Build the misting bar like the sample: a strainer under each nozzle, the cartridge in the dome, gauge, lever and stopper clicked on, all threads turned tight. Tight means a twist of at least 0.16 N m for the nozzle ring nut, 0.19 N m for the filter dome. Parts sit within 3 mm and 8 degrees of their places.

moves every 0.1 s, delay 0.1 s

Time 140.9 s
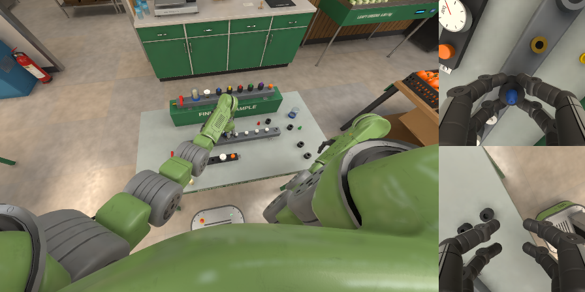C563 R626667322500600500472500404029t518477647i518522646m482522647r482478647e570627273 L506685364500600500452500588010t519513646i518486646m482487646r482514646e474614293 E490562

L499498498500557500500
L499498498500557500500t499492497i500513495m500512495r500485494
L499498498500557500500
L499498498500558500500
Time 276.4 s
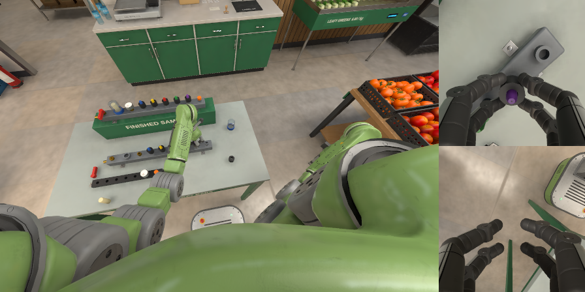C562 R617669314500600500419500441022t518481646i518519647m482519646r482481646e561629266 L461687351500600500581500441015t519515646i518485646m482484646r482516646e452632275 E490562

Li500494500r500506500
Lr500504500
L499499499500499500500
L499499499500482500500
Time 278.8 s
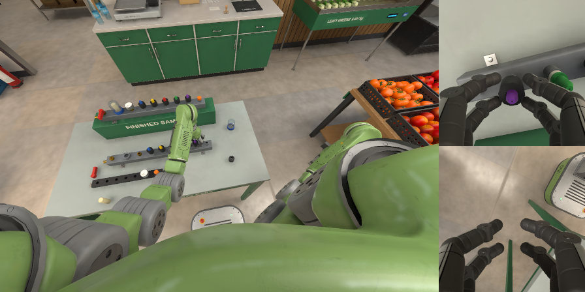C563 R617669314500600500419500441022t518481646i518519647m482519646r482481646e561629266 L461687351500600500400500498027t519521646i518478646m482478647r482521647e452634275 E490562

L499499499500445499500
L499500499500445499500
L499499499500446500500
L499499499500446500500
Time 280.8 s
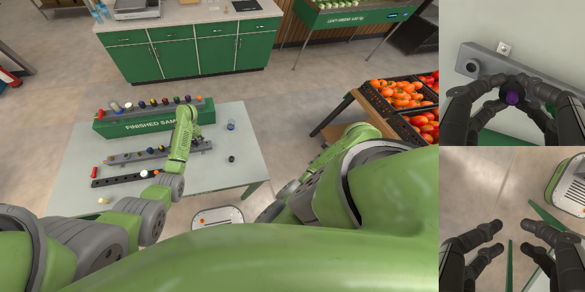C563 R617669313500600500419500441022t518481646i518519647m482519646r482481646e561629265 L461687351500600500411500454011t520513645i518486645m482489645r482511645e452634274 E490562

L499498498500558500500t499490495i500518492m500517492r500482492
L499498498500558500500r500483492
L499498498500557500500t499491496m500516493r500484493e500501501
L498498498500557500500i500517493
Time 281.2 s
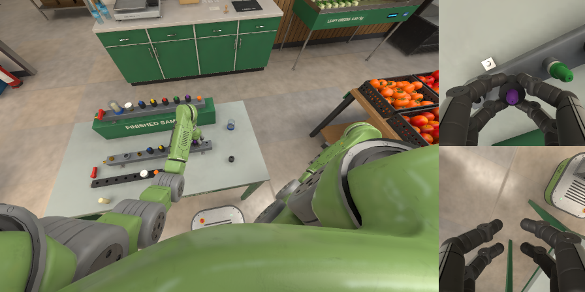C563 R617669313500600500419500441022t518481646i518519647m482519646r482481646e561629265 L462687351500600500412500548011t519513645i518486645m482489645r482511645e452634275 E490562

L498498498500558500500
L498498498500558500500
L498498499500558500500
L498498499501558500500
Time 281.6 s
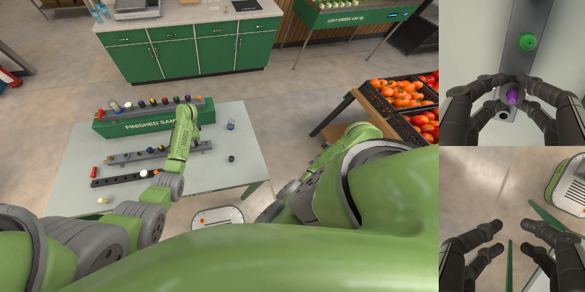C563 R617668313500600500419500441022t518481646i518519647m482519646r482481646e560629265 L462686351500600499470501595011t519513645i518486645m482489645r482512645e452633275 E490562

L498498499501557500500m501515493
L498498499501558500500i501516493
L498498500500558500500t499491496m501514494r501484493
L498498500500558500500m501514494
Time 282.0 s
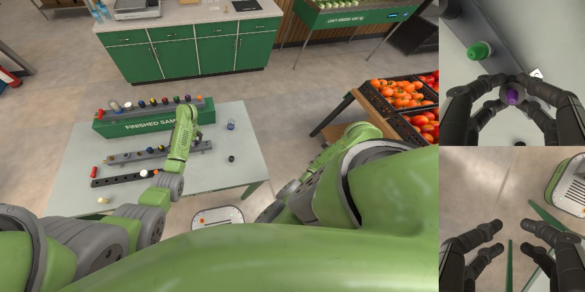C563 R617668313500600500419500441022t518481646i518519647m482519646r482481646e561629266 L462687351500600500563500578011t520513645i518486645m482489645r482512645e452631275 E490562

L498498500501558500500
L499498500501557500500
L499498500501557500500
L499498500500558500500
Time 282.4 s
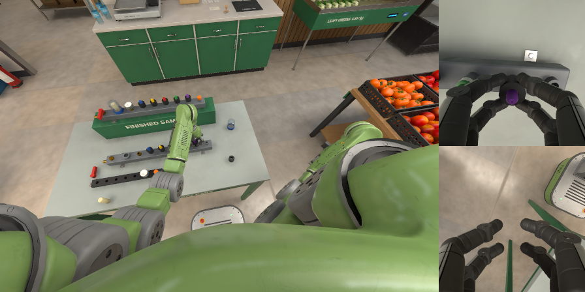C562 R617668314500600500419500441022t518481646i518519647m482519646r482481646e561629266 L461687351500600500599500513011t519513645i518486645m482489645r482512645e452631275 E490562

L499498500500557500500t499493497i501513494m501512495r501487494
L499498499501539499500t499497499i500506498m500505498r500494498
L500498499501517499500t500501500i500499500m500499500r500501500
L500498499500505500500i500499500m500499500
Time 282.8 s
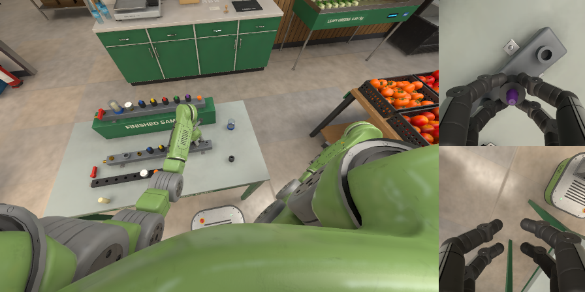C563 R617668314500600500419500441022t518481646i518519647m482519646r482481646e561629266 L461687351500600500580500441012t519513645i518486645m482489645r482512646e452629274 E490562

Lt500502500i500499500m500498500r500501500
Lt500502500i500499500m500498500r500501500
Lt500504500i500497500m500496500r500503500
Lt500504500i500496500m500496500r500504500
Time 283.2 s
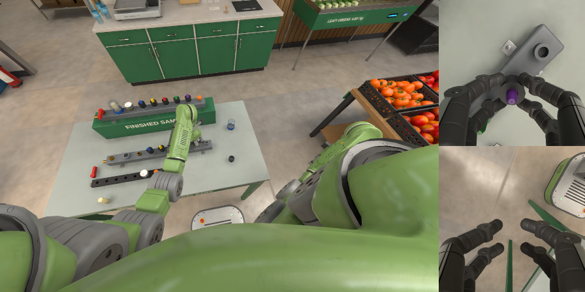C563 R617668314500600500419500441022t518481646i518519647m482519646r482481646e561629266 L462686351500600500578500437017t520516646i518483646m482486646r482515646e452629274 E490562

Lt500502499r500504499
L499500499i500500499r500502500
L499500499500485500500t499500500i500499500m500497500r500503500
L499500499500463500500t499502502m500497501
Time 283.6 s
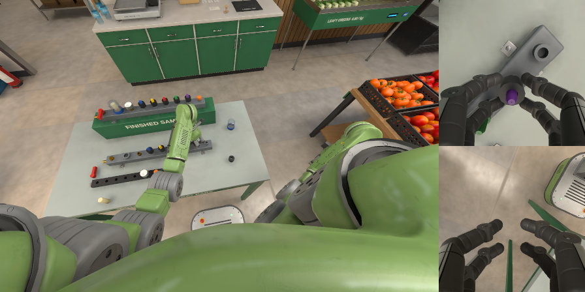C563 R617668314500600500419500441022t518481646i518519647m482519646r482481646e561629266 L461686351500600500583500444022t520519645i518480646m482482646r482519646e452629274 E490562

L499500499500450500500m500497501r500503501
L499500498500447500500i500499501
L499499498500446500500t500501500m500498500
L499499499500446500500
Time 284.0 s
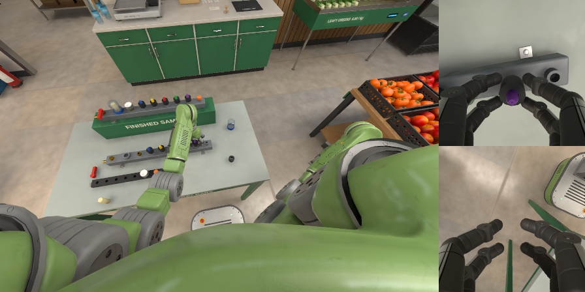C563 R617668314500600500419500441022t518481646i518519647m482519646r482481646e561629266 L461686351500600500598500519026t519521647i518479646m482479647r482521647e452630275 E490562

L499499499500446500500
L500499499500446500500
L500500499500446500500
L499500499500446500500
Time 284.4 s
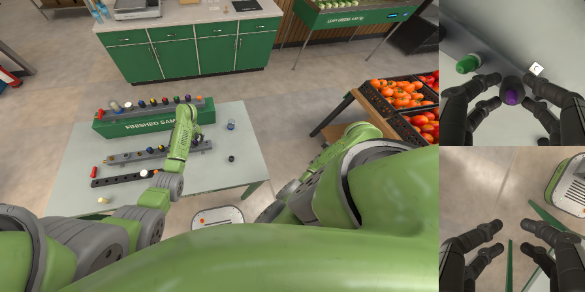C563 R617668314500600500419500441022t518481646i518519647m482519646r482481646e561629266 L462686351500600500553500585027t519521646i518479647m482478647r482521647e452631275 E490562

L499499499500446500500
L499499499500446500500
L499499498500446500500
L500499499500445500500
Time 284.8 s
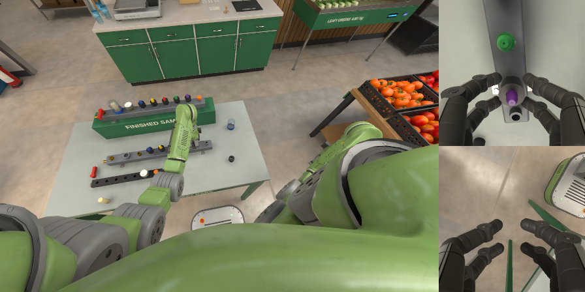C563 R617668314500600500419500441022t518481646i518519647m482519646r482481646e561629266 L461686351500600500474500596027t519521646i518479647m482478647r482521647e452632275 E490562

L500500499500445500500
L499499499500446500500
L499500499500446500500
L499499499500446500500
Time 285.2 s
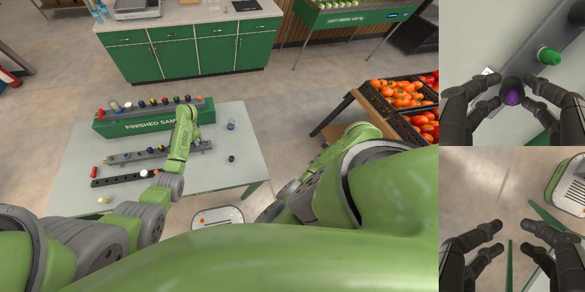C563 R617668314500600500419500441022t518481646i518519647m482519646r482481646e561629266 L461686351500600500416500555027t519521646i518479647m482478647r482521647e452633275 E490562

L499499499500446500500
L499499499500446500500
L499500498500446500500
L500499499500446499500
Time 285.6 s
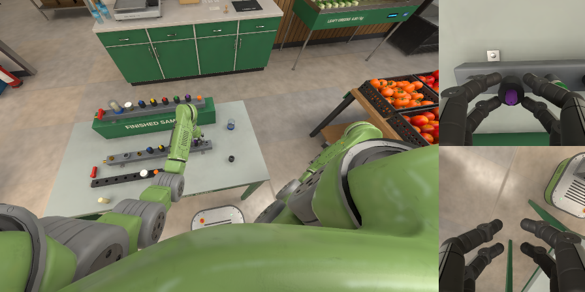C563 R617668314500600500419500441022t518481646i518519647m482519646r482481646e561629266 L461686351500600500406500466027t519521646i518479647m482478647r482521647e452634275 E490562

L500499499500446499500
L499499499500446500500
L499500499500446500500
L499499499500446500500i500501500r500499500
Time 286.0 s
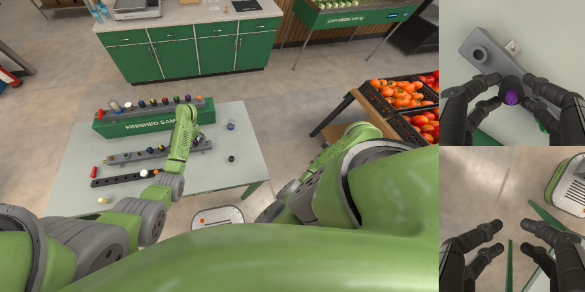C563 R617668314500600500419500441022t518481646i518519647m482519646r482481646e561629266 L461686351500600500451500413027t519521646i518479647m482478647r482521647e452634275 E490562

L499499499500445500500t500495500i500505500m500505500r500495500
L499500499500445500500
L499500499500460500500i500505500m500505500r500495500
L499499498500482500500i500501500m500502500r500499500
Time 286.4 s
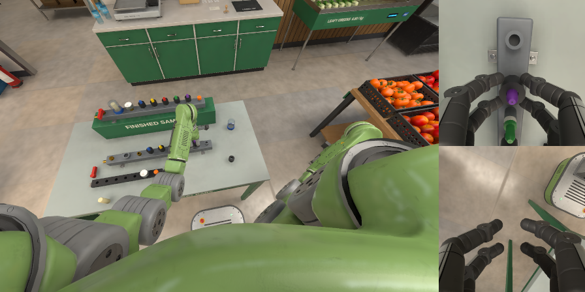C563 R617668314500600500419500441022t518481646i518519647m482519646r482481646e561629266 L461687351500600500528500404019t519517646i518483647m482482647r482517647e452634275 E490562

L500499499501500500500t500491497i500513495m500513495r500487495
L500499499500509500500t500484493i500524489m500523490r500476489
L499499499500524500500t500490496i500516493m500514494r500484493
L499499499500543500500t499491496i500517492m500513494r500484493
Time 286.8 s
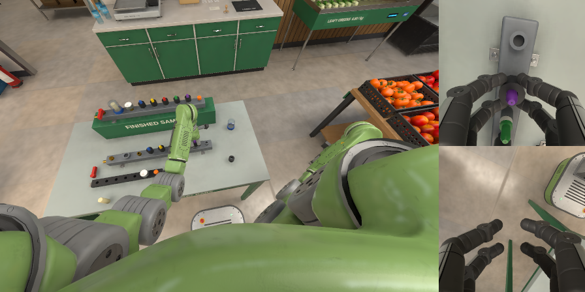C563 R617668313500600500419500441022t518481646i518519647m482519646r482481646e561629266 L461687351500600500526500403010t519513645i518486646m482488645r482513645e452634275 E490562

L499498498500554500500i500517492
L499498498500557499500t499491496i500518492m500513494r500484493
L499499499500558499500t499489496i500521491m500516493r500481492
L499499498500558500500t499488495i500522490m500517492r500480491
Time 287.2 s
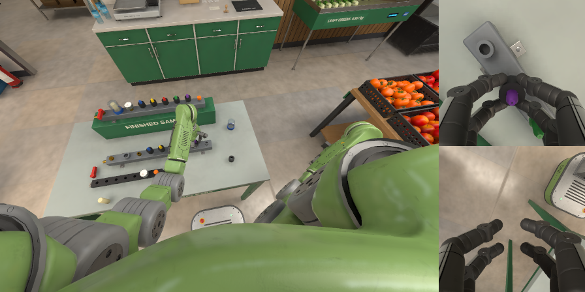C563 R617668313500600500419500441022t518481646i518519647m482519646r482481646e561629265 L461687351501600500439500420010t519513645i518487646m482488645r482512645e452634275 E490562

L499498498501558500500
L499499499500557500500t499489495i500520491m500516493r500482492
L499498499500557500500t499491496i500517492m500514494r500485493
L499498498500558500500t499492497i500516494m500512495r500486494
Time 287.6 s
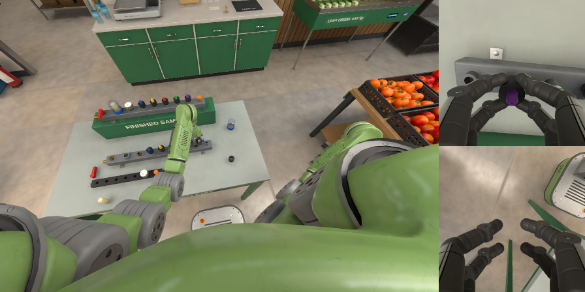C563 R617668313500600500419500441022t518481646i518519647m482519646r482481646e561629266 L461687351500600500401500484009t519512645i518486646m482488645r482512645e452633275 E490562

L499499498500558500500t499493497i500515494m500511496r500487495
L499499498500557500500t499494497i500514494m500510496r500488495
L499499498500557500500t499494498i500513495r500489496
L499499499500558500500t499495498i500512495m500509497r500490496
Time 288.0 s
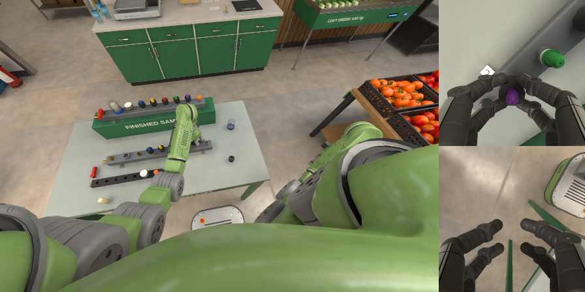C563 R617668313500600500419500441022t518481646i518519647m482519646r482481646e561629265 L461687351500600499424500565010t519512645i518486646m482488645r482512646e452632275 E490562

L499499499500558500500m500508497e500500500
L498499499500557499500r500490496
L498499499500557499500i500511496m500507497r500491496
L499499499501558500500t499495498
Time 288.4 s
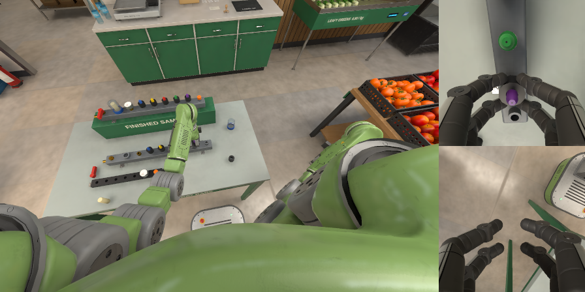C563 R617668314500600500419500441022t518481646i518519647m482519646r482481646e561628266 L461686351500600499501501600011t519513646i518486646m482488645r482513646e452632275 E490562

L499499499501558500500i500510496
L499499499500558500500r500491497
L499499499500557500500i500511496
L499499499500557500500
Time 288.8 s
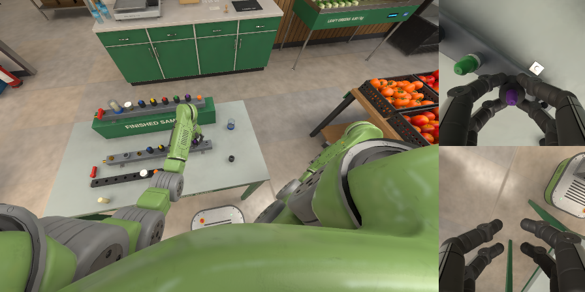C562 R617668314500600500419500441022t518481646i518519647m482519646r482481646e561628266 L462686351500600500584501554011t519513646i518486646m482488645r482513646e452630275 E490562

L499499499500558500500
L499499499501558499500e500499500
L499499499500557499500
L499499499500557500500m500506498
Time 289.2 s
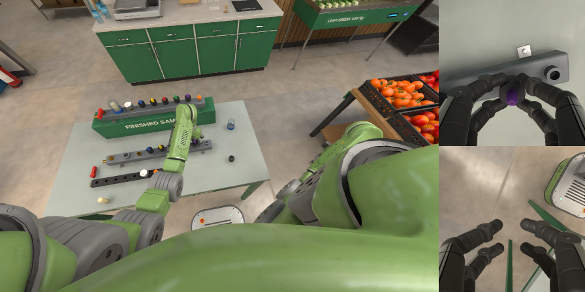C563 R617668314500600500419500441022t518481646i518519647m482519646r482481646e561628266 L461686351500600500598500481011t519513646i518486646m482488645r482513646e452629274 E490562

L499499499500543500500t500498499i500505498m500503499r500495498
L499499499500521500500t500500499i500499500m500499500r500499500
L499499499500507500500t500501500r500501500
Lt500501500i500499500m500498500r500502500
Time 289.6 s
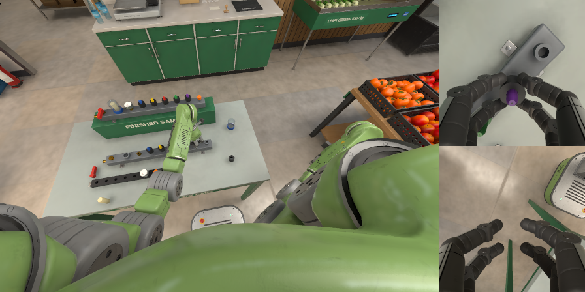C562 R617668314500600500419500441022t518481646i518519647m482519646r482481646e561628266 L461686351500600500576500435014t519514646i518484646m482487646r482514646e452628275 E490562

Lt500502500i500498500m500498500r500502500
Lt500504500i500497500m500496500r500503500
Lt499507500i500494500m500493500r500506500
Lt499507501m500493501r500507500
Lt499504501i500497500m500495501r500506500
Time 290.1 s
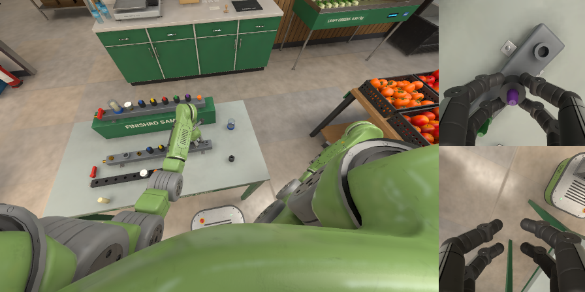C563 R617668314500600500419500441022t518481646i518519647m482519646r482481646e561628266 L461686351500600500576500435023t519520646i518480646m482482646r482519646e452628275 E490562

L500499498501487500500t500501501m500498501r500502500
L499499498501464500500t500499500
L499500499500449500500r500499500
L499499500500444500500
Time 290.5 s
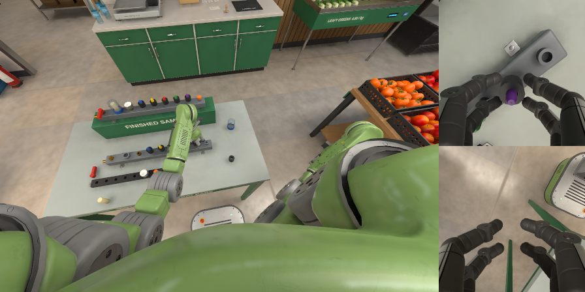C563 R617668314500600500419500441022t518481646i518519647m482519646r482481646e561628266 L461686351500600500590501456028t518522647i518479646m482479647r482522646e452629274 E490562

L500499499500444500500
L500499499500443500500
L499500498500443500500
L499499499500444500500
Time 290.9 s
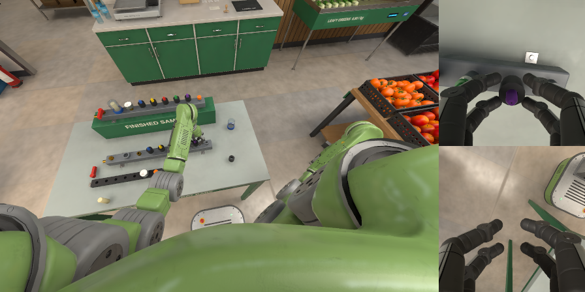C563 R617668314500600500419500441022t518481646i518519647m482519646r482481646e561628266 L462686351499600500592501539027t518521647i518479646m482479647r482522646e452630275 E490562

L499499499500444500500
L499499499500443500500
L499500499500443500500
L500499499501444500500
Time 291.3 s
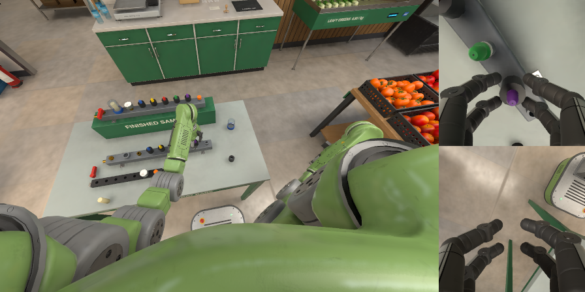C563 R617668314500600500419500441022t518481646i518519647m482519646r482481646e561628266 L461686351500600499531501595027t518521647i518479646m482479647r482522646e452631275 E490562

L500499499500444500500
L499500498500444500500
L499500499500444500500
L499499499500443500500
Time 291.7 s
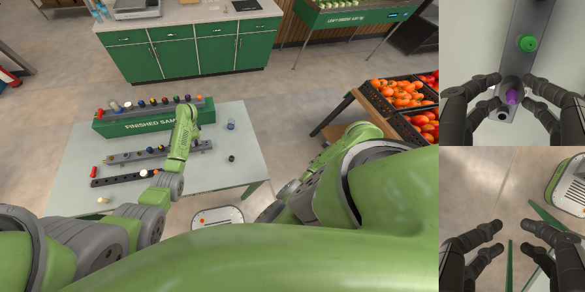C563 R617668314500600500419500441022t518481646i518519647m482519646r482481646e561628266 L461686351500600500449500586027t518521646i518479646m482479647r482522646e452632275 E490562

L499499499500443500500
L499499499500444500500
L499499499500444500500
L499499499500443500500
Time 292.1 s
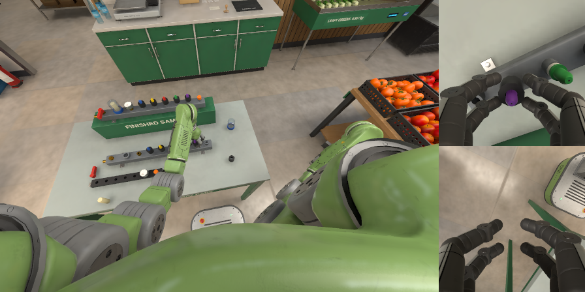C563 R617668314500600500419500441022t518481646i518519647m482519646r482481646e561628266 L461686351500600500400500507027t518521647i518479646m482479647r482522646e452633275 E490562

L500500499500443500500t500495500i500505500m500505500r500496500
L500500499500444500500
L499499499500457500500t500495500m500505500r500496500
L499499499500479499500t500496500i500504500m500504500r500496500
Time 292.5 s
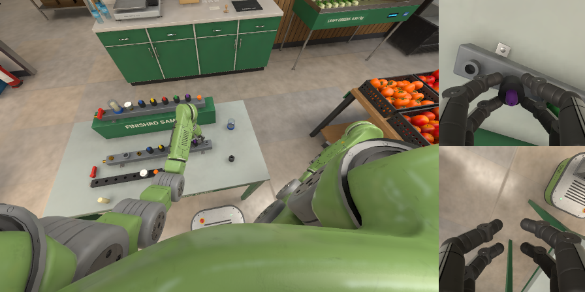C563 R617668314500600500419500441022t518481646i518519647m482519646r482481646e561628266 L461686351500600500422500437020t518518647i518482647m482482647r482519646e452634275 E490562

L499499499500497499500t500499500i500501500m500502500r500499500
L499499499500508500500t500492497i500512495m500513495r500488496
L499500499501522500500t500487494i500520491m500520491r500481492
L499500499501540500500t500486493i500522490m500521490r500480491
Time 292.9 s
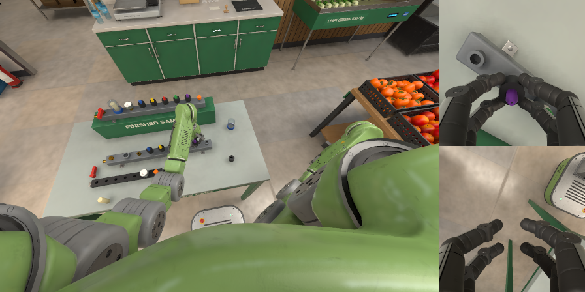C563 R617668314500600500419500441022t518481646i518519647m482519646r482481646e561628266 L461686351500600500428500430013t519514646i518485646m482487646r482514645e452634275 E490562

L499499498500551500500t500489495i500517493m500516492r500485493
L499498498500554500500t499491496i500516493m500515493r500486494
L499498498500555500500t499490495i500517492m500516492r500485493
L499498498500555500500t499489495i500519491m500518491r500483492
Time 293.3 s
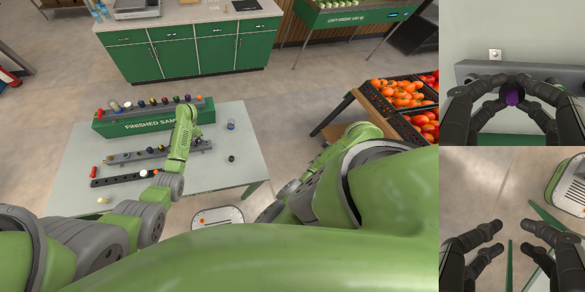C563 R617668313500600500419500441022t518481646i518519647m482519646r482481646e561628265 L461686351500600500401500488009t519512645i518487645m482488645r482512645e452633275 E490562

L499498499500555500500t499488495
L499498499501555500500
L499498499501555500500t499489495
L499498499500555500500i500518492m500517492r500484493
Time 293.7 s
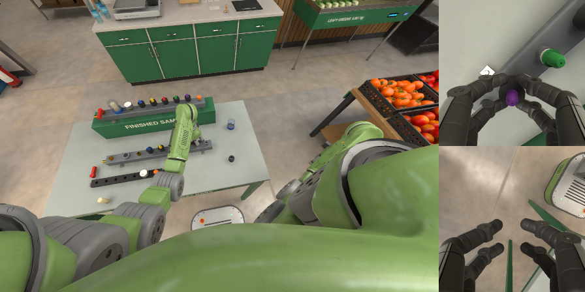C563 R617668313500600500419500441022t518481646i518519647m482519646r482481646e561628266 L462686351500600500425500566009t519512645i518487645m482488645r482512645e452632275 E490562

L498498499500555500500
L498498499500555500500t499490495i500517492m500516492r500485493
L499498499500543500500
L499498499501521500500
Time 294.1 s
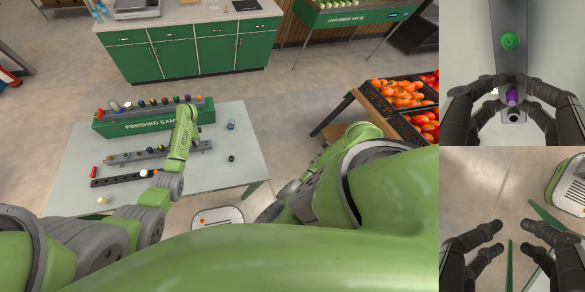C563 R617668313500600500419500441022t518481646i518519647m482519646r482481646e561628266 L461687351500600499498501600009t519512645i518487645m482488645r482512645e452631275 E490562

Lt499492497i500514494m500513494r500488495
Lt499494497i500511495m500511495r500491496
Lt499492496i500514494m500513494r500488495
L498498499500513500500t500489495i500517492m500516492r500485493
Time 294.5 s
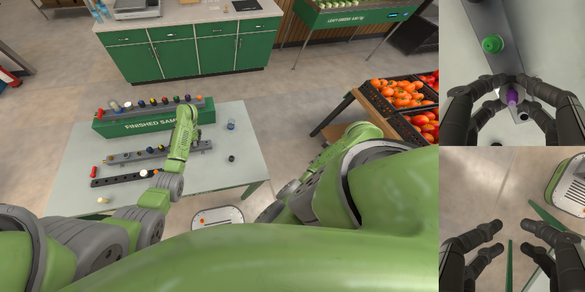C563 R617668313500600500419500441022t518481646i518519647m482519646r482481646e561628266 L462687351499600500516500599010t519513645i518487645m482488645r482513645e452631274 E490562

L498498499500535500500t500487494i500519491m500519491r500482491
L499498499500551500500t500486494i500521490m500520490r500481491
L499498499500556500500t499487494i500520490
L499498499500557499500
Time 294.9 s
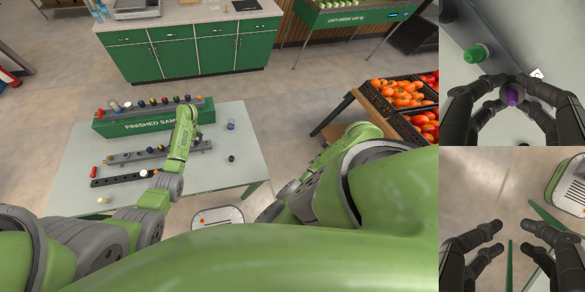C563 R617668313500600500419500441022t518481646i518519647m482519646r482481646e561628266 L461687351499600500558500582008t519512645i518488645m482489645r482513644e452630274 E490562

L499498499500557499500t499488495i500519491m500518491r500482492
L499498499500556500500t499491496i500515493m500514493r500486494
L499498499500556500500t499494497i500511495m500510495r500490496
L500498499500544500500t499493497i500513495m500511495r500488495
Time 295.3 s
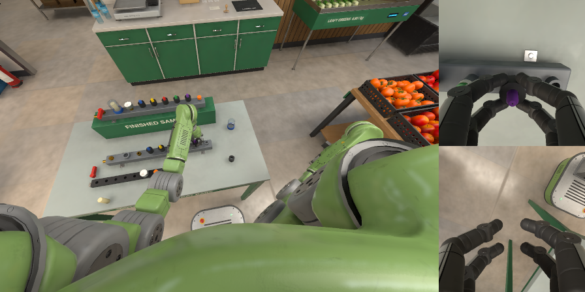C563 R617668313500600500419500441022t518481646i518519647m482519646r482481646e561628266 L461687351500600500600500500008t520512645i518487645m482490645r482513645e452628274 E490562

L500498500501522500500t498492496i500515493m500513494r500486494
Lt498490496i500518492m500514493r500484493
L500498500t497491496
Lt497490496i500519492m500514493r500483493
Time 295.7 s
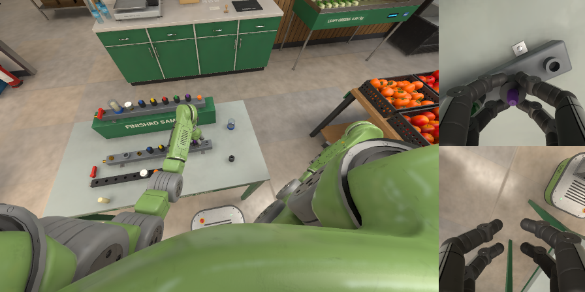C562 R617668314500600500419500441022t518481646i518519647m482519646r482481646e561628266 L461687351499600500596501471008t521511644i518487645m482492644r482513645e452628274 E490562

Lt498492497i500516494m500511495r500486495
Lt499499499i500507497m500502498r500495498
Lt499508501i500496500m500491501r500505501
Lt499511502i500492501m500487502r500509502
Lt498512503i500492502m500485503r500509502
L500499499t497508501m500489502r500508501
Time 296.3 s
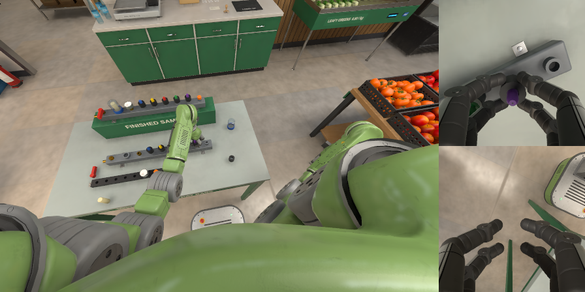C562 R617668314500600500419500441022t518481646i518519647m482519646r482481646e561628266 L461686351500600501596501471017t521516645i518483645m482486645r482516646e452628274 E490562

Lt498502501i500498501m500496501r500503501
Lt499499500m500501500r500501500
L499496498r500499500
L499489498
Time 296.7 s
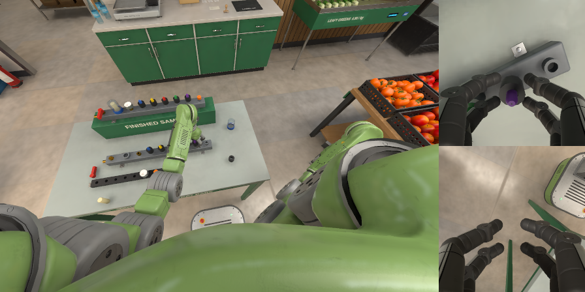C563 R617668314500600500419500441022t518481646i518519647m482519646r482481646e561628266 L461686351500600501596501470028t519522647i518478647m482477647r482523647e452628274 E490562

L499481499
L499475499
L506473496499495500500t500502500i500498500m500498500r500502500
L519475492499486500500
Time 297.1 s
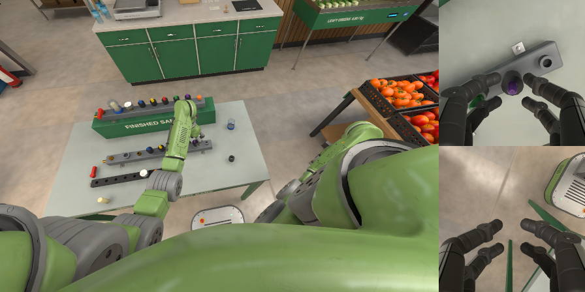C563 R617668314500600500419500441022t518481646i518519647m482519646r482481646e561628266 L462677351500600501596501471028t519522647i518478647m482479647r482522647e453625274 E490562

L533481487500476500500
L543491483500467500500
L549497481499462500500m500499500
L550499481499461500500
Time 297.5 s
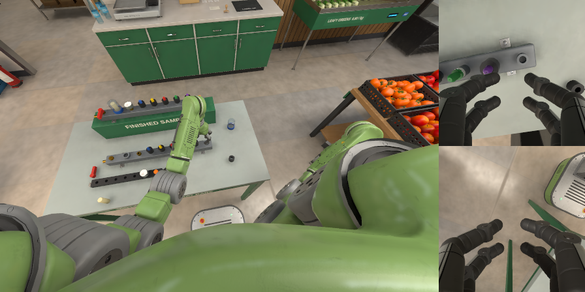C563 R617668314500600500419500441022t518481646i518519647m482519646r482481646e561628266 L475671346499600501600501504031t519524647i518476647m482477647r482524647e457625273 E490562

L550501481500460499500
L549504481500460499500
L548510481500460499500
L545517482500460500500
